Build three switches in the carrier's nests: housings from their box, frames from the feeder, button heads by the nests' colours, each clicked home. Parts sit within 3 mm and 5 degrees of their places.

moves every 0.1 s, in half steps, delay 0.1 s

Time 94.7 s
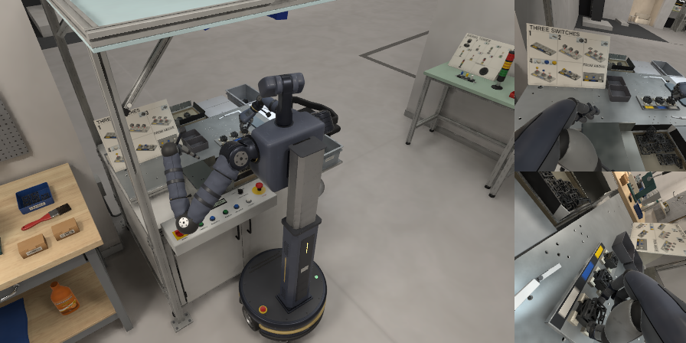C539 R477794716482594528418502442017t515525624i515568626m506545563r490542556l478542551e558750664 L416746587554571545570491429096t515512623i521394624m504394625r487393622l472396602e427759487

R500512500
hold
hold
R500508500
hold
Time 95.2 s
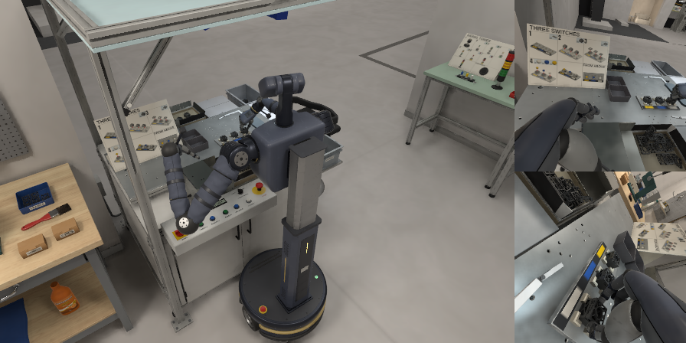C539 R477795716481594529418501442017t515525624i515568625m506545563r490542556l478542551e558750664 L416745587554571545570491429096t515512623i521394624m504394625r487393622l472396602e427759487

Rt501514497i502486497r500501500
R500506500t501505499i501495499r500501500
R500502500t500499500i500501500r500499500
R500500500t500498500i500502500r500499500
R500496500t500497500i500503500
R500482500500500502500t500497500i500503500
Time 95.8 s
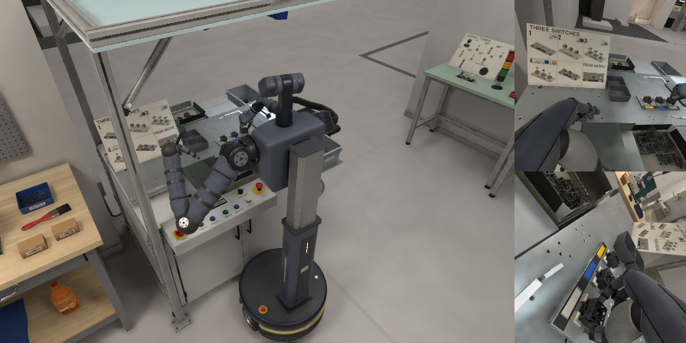C539 R477795716482594528418501442020t514523624i514570626m506545563r490542556l478542551e558750664 L416746587554571545570491429096t515512623i521394624m504394625r487393622l472396602e427759487

R501470502499500504500
R501478502t500499500m500499502r500500501l500499501
Rt501500500m500499505r500498503
R500500500m500500506r500499506l501498505
Rm500500506r500499504l501499503
